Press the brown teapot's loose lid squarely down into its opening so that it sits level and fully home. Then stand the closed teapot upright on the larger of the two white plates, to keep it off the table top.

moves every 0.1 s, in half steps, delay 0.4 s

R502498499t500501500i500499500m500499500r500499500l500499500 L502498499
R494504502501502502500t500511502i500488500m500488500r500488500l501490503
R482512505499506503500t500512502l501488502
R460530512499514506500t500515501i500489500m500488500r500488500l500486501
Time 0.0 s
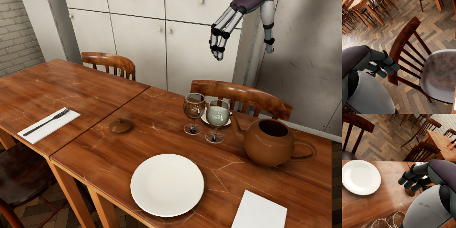C536 R543543370501600500402500479114t515476637i521609641m504609641r487610636l472611618e650480340 L542559265500600500598500521114t515524637i521391641m504391641r487390636l472389618e658487256

R435546518497522509500t500507500m500490500r500495500l500496500 L503498498
R415562524496526512500t500505500i500495500m500495500r500495500l500496500
R406570528497530514500i500495500m500496500r500495500
R400574529497532514500i500500499m500499500
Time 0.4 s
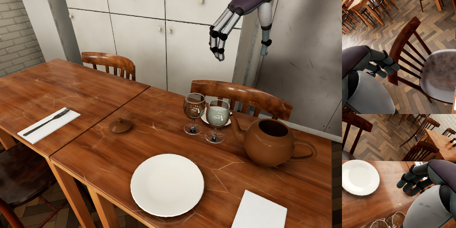C536 R541545371500600499402500481096t515487639i521598641m504598641r487599636l473599621e649480340 L542559265500600500598500521114t515524637i521391641m504391641r487390636l472389618e658487256

R397574528495532515500t500507501i500498500m500497500
R397574528496532517500t499500500i500498500m500499500
R397576528496534517500t500499500
R397576528498534516500
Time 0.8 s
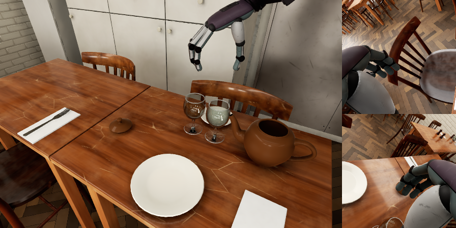C536 R526555375494600498400494496081t515494640i521591641m504590641r488591636l473593621e640483344 L542559265500600500598500521114t515524637i521391641m504391641r487390636l472389618e658487256

R395576530498534516500
R395576530498532516500
R395576530496532517500
R397576528496534517500
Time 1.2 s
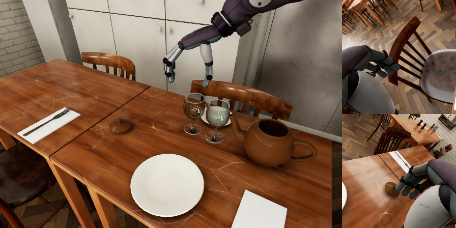C536 R508568381486599497402486516079t515495640i521590640m504589641r488590636l473593621e626490348 L542559265500600500598500521114t515524637i521391641m504391641r487390636l472389618e658487256

R395576530498534516500
R395574530498534516500
R394572528498534516500
R399570527498532516500
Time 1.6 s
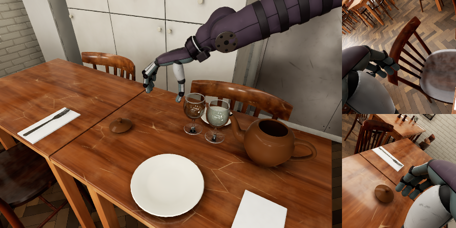C536 R490582386478597498408480534079t515495640i521589640m504589641r488590636l473593621e609499345 L542559265500600500598500521114t515524637i521391641m504391641r487390636l472389618e658487256

R402568525498530516500
R418558520499526513500
R436544515499520510500
R459526507500514507500
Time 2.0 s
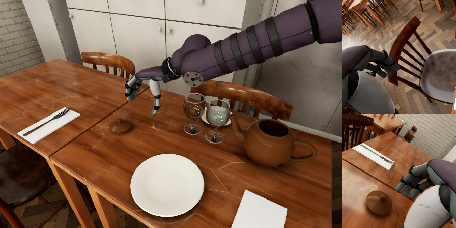C536 R472595392470595501419474552079t515495640i521589640m504589641r488590636l473593621e589516337 L542559265500600500598500521114t515524637i521391641m504391641r487390636l472389618e658487256

hold
hold
hold
hold
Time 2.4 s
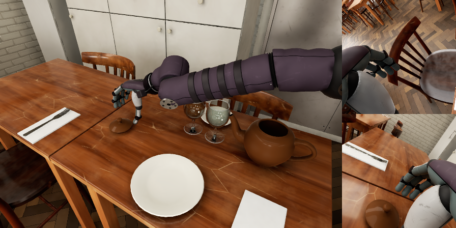C536 R458604395465594504429470563079t515495640i521589640m504589641r488590636l473593621e577540333 L542559265500600500598500521114t515524637i521391641m504391641r487390636l472389618e659487256

hold
hold
R506496498
R506494498
hold
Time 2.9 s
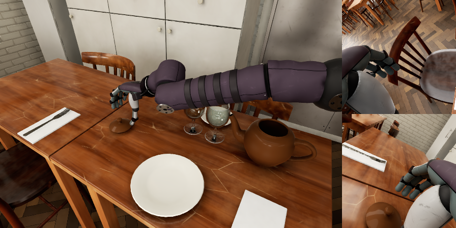C536 R456605396464593505430469565079t515495640i521589640m504589641r488590636l473593621e576547333 L542559265500600500598500521114t515524637i521391641m504391641r487390636l472389618e659487256

hold
hold
R502510496
R501524497
R498544497499500498500
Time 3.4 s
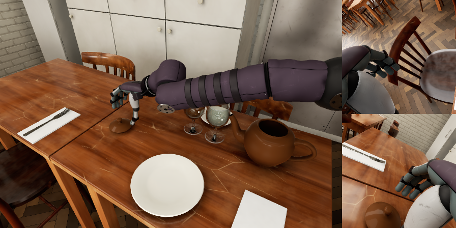C536 R457605396464593505430469565079t515495640i521589640m504589641r488590636l473593621e576546333 L542559265500600500598500521114t515524637i521391641m504391641r487390636l472389618e658487256

R497552499498500497500
R497550499
R499540498
R501524497
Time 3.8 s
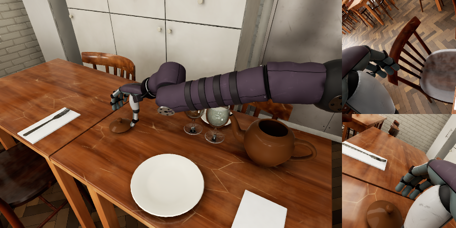C536 R456608396464593505430469565079t515495640i521589640m504589641r488590636l473593621e576547333 L542559265500600500598500521114t515524637i521391641m504391641r487390636l472389618e658487256

hold
hold
hold
hold
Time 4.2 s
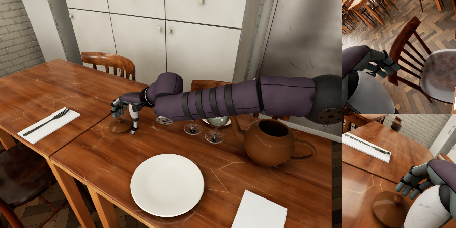C536 R455616396465594504430471565079t515495640i521589640m504589641r488590636l473593621e575555335 L542559265500600500598500521114t515524637i521391641m504391641r487390636l472389618e659487256

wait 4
R505494497499500498500t500511500i500488500m500488500r500488500l500489500
R507492496498500497500
R510490493498500494500t500510500i500488500m500488500r500488500l500489500
R514490489500500493500t500508500i500488500m500488500r500488500l500489500
R518492484499500491500t500506500i500488500m500488500r500488500l500489500
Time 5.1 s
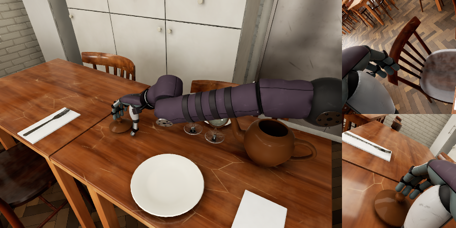C536 R455617396465594504430471565078t515495640i521589641m504589641r488590636l473592621e575557335 L542559265500600500598500521114t515524637i521391641m504391641r487390636l472389618e658487256

R521492481500502488500t500506500i500489500m500493500r500490500l500488500
R524492482499502487500t500506500i500495500m500494500l500495500
R527492480497502485500t500507500i500497500r500497500l500496500
R528490477498500482500t500502500i500499500m500499500
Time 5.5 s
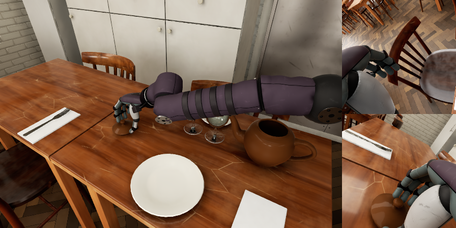C536 R457616395469595504429474565047t515509640i521571641m504571641r487572636l473575621e575555335 L542559265500600500598500521114t515524637i521391641m504391641r487390636l472389618e659487256

R530490476498500482500t500506499i500495499m500497499
R530492476498502482500t501516497i499490497m500494498
R529492474499502484500t501522494i499488495m500493497
R530494476499502484500t499498501i500504501m500502501
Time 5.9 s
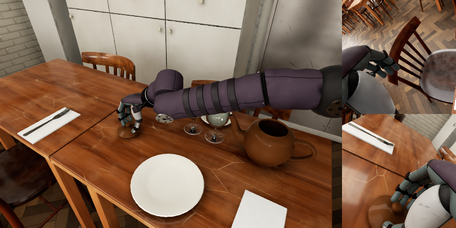C536 R461616392476597503428480566031t515517640i521563641m504564641r488564636l473567621e575550332 L542559265500600500598500521114t515524637i521391641m504391641r487390636l472389618e658487256

R528494477499500484500t499490502i501509503m500504501
R526494481497500485500t498487503i501510503m500504501
R524496482497502485500t500495501i500503501m500501500
R521496484499502487500t500499500
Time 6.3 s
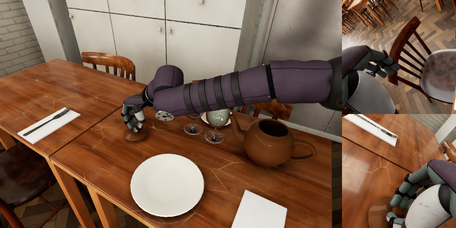C536 R466615388486599502427488567010t516531637i520554637m504559639r488563636l473566621e575544330 L542559265500600500598500521114t515524637i521391641m504391641r487390636l472389618e658487256

R516496485500502488500t500502500i500499500
R512496490499500491500
R511498491498500494500t500501500
hold
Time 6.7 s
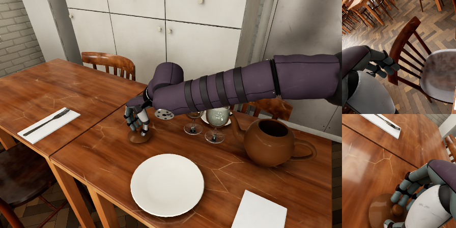C536 R470615385494600501427495568030t515519640i521564641m504564641r488563636l473566621e576541329 L542559265500600500598500521114t515524637i521391641m504391641r487390636l472389618e658487256

hold
hold
hold
R503496505t500506500i500494500m500495500r500495500l500494500
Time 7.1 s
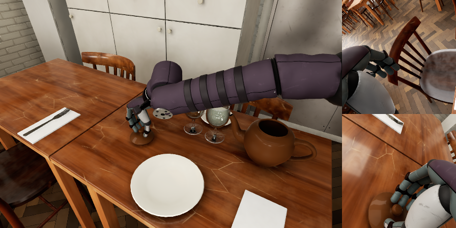C536 R472615383499600500427499568027t515521640i521564641m504564641r488563636l473566621e576541328 L542559265500600500598500521114t515524637i521391641m504391641r487390636l472389618e658487256

R502496511
Rt500505500i500494500m500495500r500495500l500494500
R503496505t500505500i500494500m500495500r500495500l500494500
R509480499t500500499i500494500m500495500r500495500l500494500
R515458497500502500500i500499499m500495499r500495500l500494500
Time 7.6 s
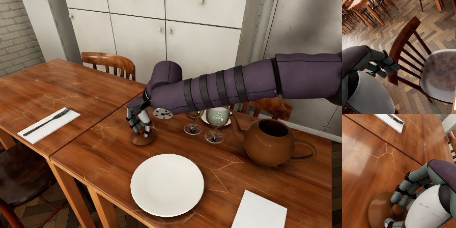C536 R472615383500600500427500568025t515522640i521562641m504563641r488562636l473565621e576541329 L542559265500600500598500521114t515524637i521391641m504391641r487390636l472389618e658487256

R523422492500504500500t500505499i499497498m500499499r500495500
R532394491500508500500t501512498i499496498
R540372488500508500500t501516497i499493498m500499499
R547366488500510500500t501515496i499492497m500497498
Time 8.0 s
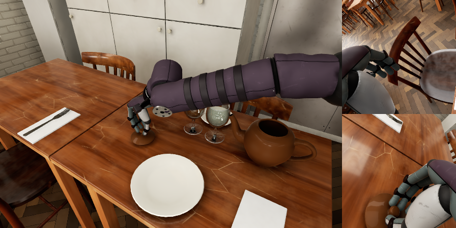C536 R472614384500600500427500568014t515526640i521555642m504556641r488555636l473556621e576541329 L542559265500600500598500521114t515524637i521391641m504391641r487390636l472389618e658487256

R557366485502510499500i499490497m500495498r500499500
R571374480502510499500t501512497
R587386477502514499500i499490496
R602400474499518498500
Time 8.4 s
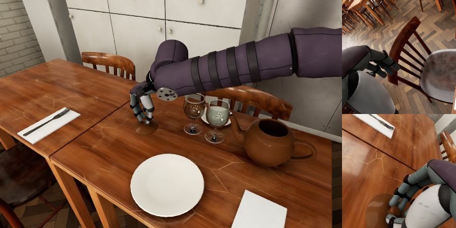C536 R477599383499600500429500571012t515529640i521556641m504557641r488550636l473552621e580528327 L542559265500600500598500521114t515524637i521391641m504391641r487390636l472389618e659487256

R617422472499526498500
R630444469499532498500
R639468468499536498500
R642486465499536498500
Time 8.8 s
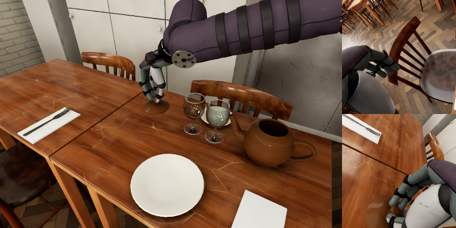C536 R487578381499600501434499575011t515529640i521555642m503556641r488549636l473552621e590510322 L542559265500600500598500521114t515524637i521391641m504391641r487390636l472389618e658487256

R643500467499534498500e588442445
R642510465501534497500e585452443
R643514467501532497500
R642516465501532497500
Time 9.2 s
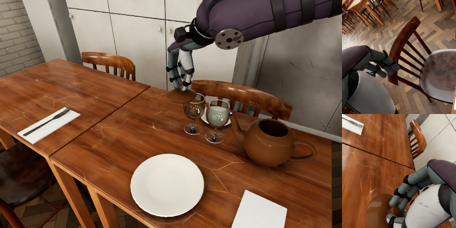C536 R507567376499600500447499585011t515529640i521555641m503556641r488549636l473552621e605493313 L542559265500600500598500521114t515524637i521391641m504391641r487390636l472389618e658487256

R642514465501532497500
R642514465501532497500
R639512468502532499500e574488433
R630512469502530499500e576490448
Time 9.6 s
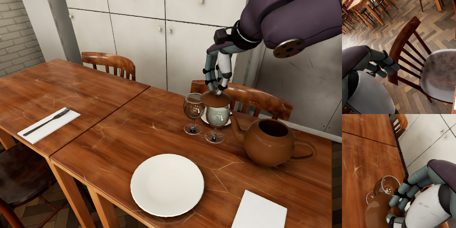C536 R531568370499600500465500594011t515529640i521555641m503556641r488549636l473552621e620484303 L542559265500600500598500521114t515524637i521391641m504391641r487390636l472389618e658487256

R605510475502524499500e566490469
R578506481501518497500
R546502490
hold
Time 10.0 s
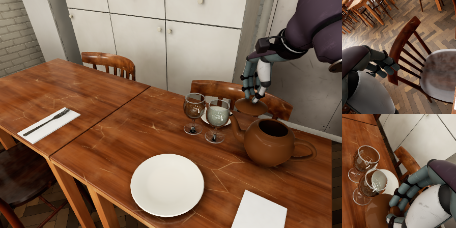C536 R554571365499600500482500598011t515529640i521555641m503556641r488549636l473552621e633481291 L542559265500600500598500521114t515524637i521391641m504391641r487390636l472389618e658487256

hold
hold
hold
hold
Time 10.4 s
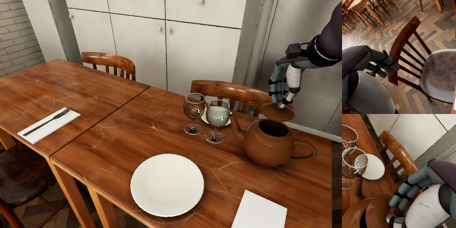C536 R569573361499600500494500600011t515529640i521555641m503556641r488549636l473552621e642479286 L542559265500600500598500521114t515524637i521391641m504391641r487390636l472389618e658487256

hold
hold
R502498499
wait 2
Re504496509
Re510492522
Re517488534
R501502497e515490533
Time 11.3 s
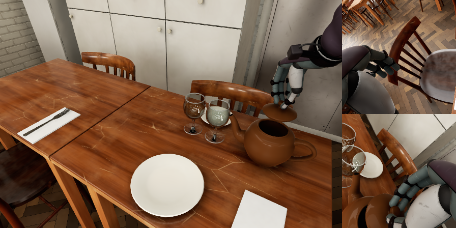C536 R569573361500600500495500600011t515529640i521555641m503556641r488549636l473552621e642479285 L542559265500600500598500521114t515524637i521391641m504391641r487390636l472389618e658487256

R501512497503500501500e502496518
R501526497
R502542496507500500500
R502548496507500500500e468510483
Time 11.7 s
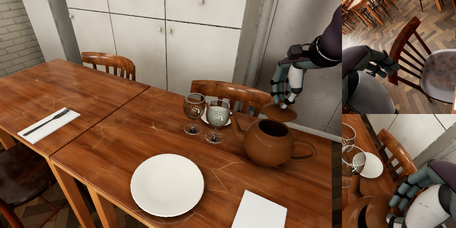C536 R569573361500600500495500600011t515529640i521555641m503556641r488549636l473552621e643478288 L542559265500600500598500521114t515524637i521391641m504391641r487390636l472389618e658487256

R502544496507500500500e471508488
R502532496506500501500e482504498
R502518496e490504499
Rt500512497m501495498
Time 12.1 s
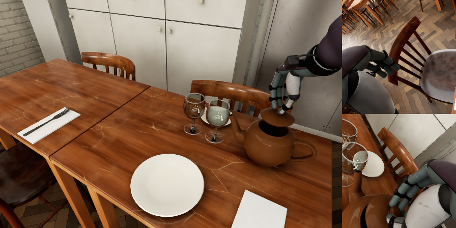C536 R569578361500600503495497600011t515529640i521555641m503556641r488549636l473552621e642478290 L542559265500600500598500521114t515524637i521391641m504391641r487390636l472389618e658487256

hold
hold
hold
R503500498
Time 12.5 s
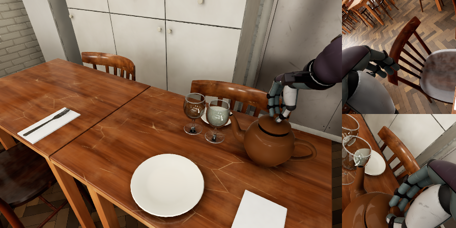C536 R569584361500600506495494600011t515529640i521555641m503556641r488549636l473552621e638480288 L542560265500600500598500521114t515524637i521391641m504391641r487390636l472389618e658487256

R504504500
R504508500
R503508498
R502508499
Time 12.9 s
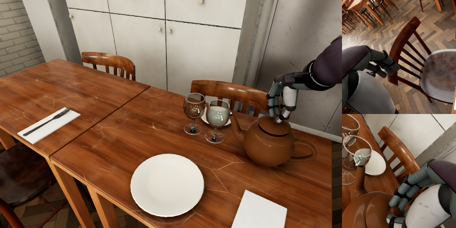C536 R569584361500600506495494600011t514529640i521555641m504556641r488549636l473552621e638480288 L542559265500600500598500521114t515524637i521391641m504391641r487390636l472389618e658487256

R502508499
R503510501
R503510498e492500505
R503510498
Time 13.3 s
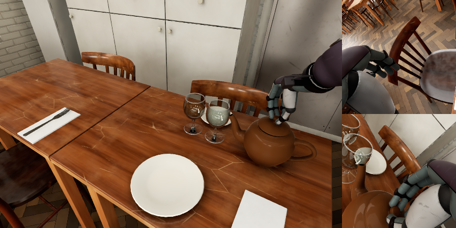C536 R569586361500600506495494600011t514529640i521555641m504556641r488549636l473552621e637480288 L542559265500600500598500521114t515524637i521391641m504391641r487390636l472389618e658487256

Rt502513496i500492497m500494497
hold
hold
hold
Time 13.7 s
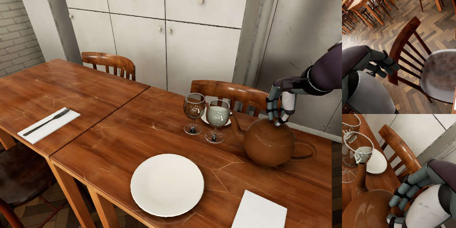C536 R569587361500600506495494600011t514529640i521555641m504556641r488549636l473552621e636481287 L542559265500600500598500521114t515524637i521391641m504391641r487390636l472389618e658487256

hold
Rt502505500i499502500m501497499
Rt501485504i502528501m500509500r499510502l499503501
Rt499447498i501558494m500546498r497538502l498518504
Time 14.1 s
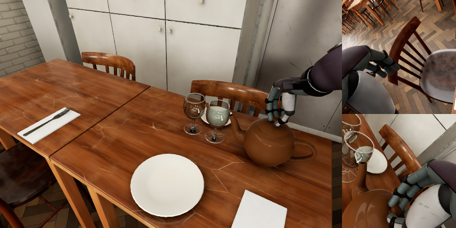C536 R569588361500600506495494600010t514530639i522554641m503556640r488549636l473552621e636480288 L542560265500600500598500521114t515524637i521391641m504391641r487390636l472389618e658487256

Rt500434488i499564487m500564491r498561495l497550500
Rt501444478i498548482m501555486r499568481l498563488
Rt502473483r503544482l500550481
Rt501490491m500510494l500525485
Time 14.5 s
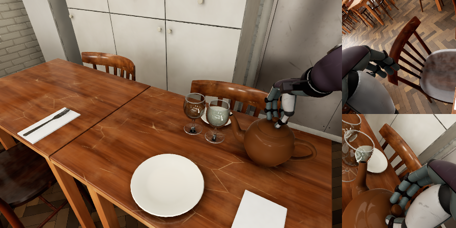C536 R569588361500600506494494600032t515521642i523572642m504563640r487556638l472555622e635480288 L542560265500600500598500521114t515524637i521391641m504391641r487390636l472389618e658487256

Rt500497497m500507495r502506496l500510492
Rt500498498r500503498l499507494
Re506494520
Rl499505495e514486541
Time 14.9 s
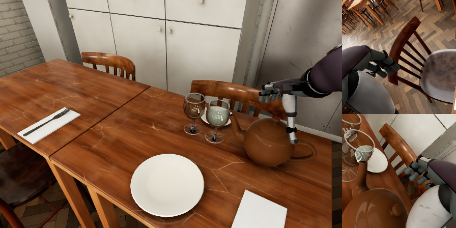C536 R569588361500600506495494600114t515454623i521632624m504627628r487630622l470623610e635480288 L542559265500600500598500521114t515524637i521391641m504391641r487390636l472389618e658487256

Re520482561
Re522482571
R501498497500500500500e523484576
Re523486580
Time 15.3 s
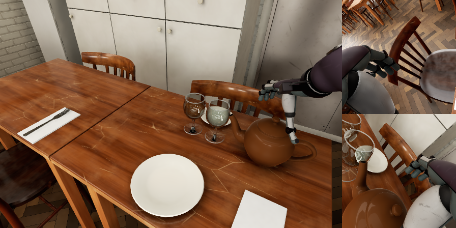C536 R569588361500600506495494600114t516452620i521633624m504633623r487634619l469631603e635480288 L542559265500600500598500521114t515524637i521391641m504391641r487390636l472389618e658487256

R501500497e519490578
R501508494506500501500e503496548
R499520491511500502500e481504507
R495540484521500503500
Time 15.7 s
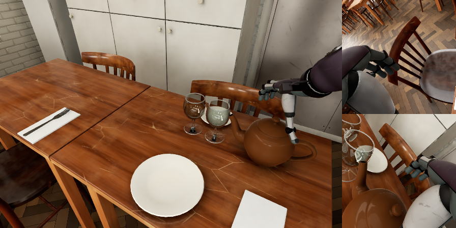C536 R569588361500600506495494600114t516452620i521633624m504633623r487634619l469634600e639477299 L542559265500600500598500521114t515524637i521391641m504391641r487390636l472389618e658487256

R493556481525500503500
R494564483527500501500
R496562486523500502500e420542421
R498554494e437536455
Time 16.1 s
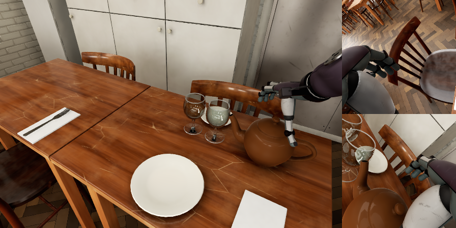C536 R569590360500600510495490599114t516452620i521633624m504633623r487634619l469634600e640476308 L542559265500600500598500521114t515524637i521391641m504391641r487390636l472389618e658487256

R500544500e456522490
R502528503e474512505
hold
hold
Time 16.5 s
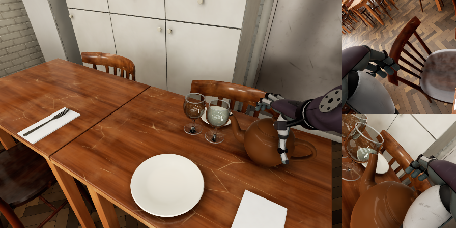C536 R567601359499597525495475597114t516452620i521633624m504633623r487634619l469634600e627482293 L542559265500600500598500521114t515524637i521391641m504391641r487390636l472389618e658487256

hold
Rt500503503i500494505m500494505r500494505l501494506
R502498499t500512510i500488510m500488510r500488510l502488511
Ri500488509m500488509r500488510l502488510
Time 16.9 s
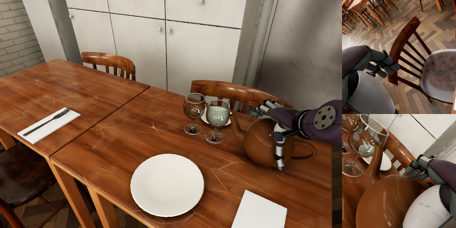C536 R567606359499597526495474596114t516452620i521633624m504633623r487634619l469634600e621485292 L542559265500600500598500521114t515524637i521391641m504391641r487390636l472389618e658487256

Ri500488508m500488508r500487509l502489509
Rt500503503i500488508m500488508r500487508l501489508
Rt499502502i500489506m500501499r500495502l501489507
Rt499506504i499502498r500501498l501489506
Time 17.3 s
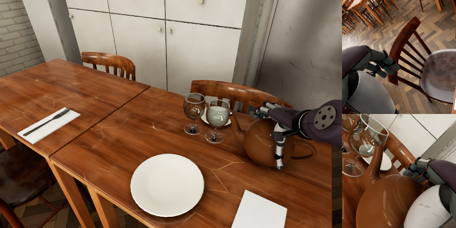C536 R567606359498597526495474596114t516459627i521625631m504625631r487626626l470625608e622485292 L542559265500600500598500521114t515524637i521391641m504391641r487390636l472389618e658487256

Rt500510505l501490503
Rt500510505
Rt500506503i500499500l500503499
R502496496t500509504i500495502m500498501r500499500l499509496
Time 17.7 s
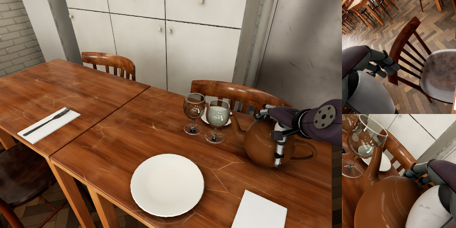C536 R567605360498596526495474596114t515465632i522614639m504619635r487616633l472610618e622485292 L542559265500600500598500521114t515524637i521391641m504391641r487390636l472389618e658487256

R502482492
R501464483500496500500t501509503
R487440465502494499500t500509503i500493502m500496501l500502499
R470426450503490501500t500508502i499493502m500495501
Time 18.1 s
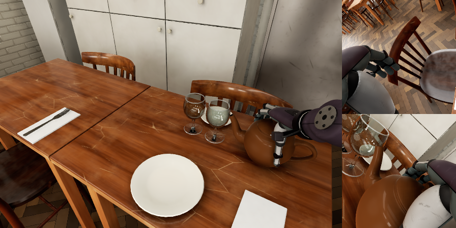C536 R567605359498597526495474597114t515471636i521618635m504622633r487620630l472610619e622485292 L542559265500600500598500521114t515524637i521391641m504391641r487390636l472389618e658487256

R440428444503486501500t500503501i500497501m500499500
R418438446500480500500t500502501l500501499
R402456451500476500500t500492498i500501502m500498503r500497503l501494503
R424474468500482500500t500501500i500493503m500491506r500489505l501490504
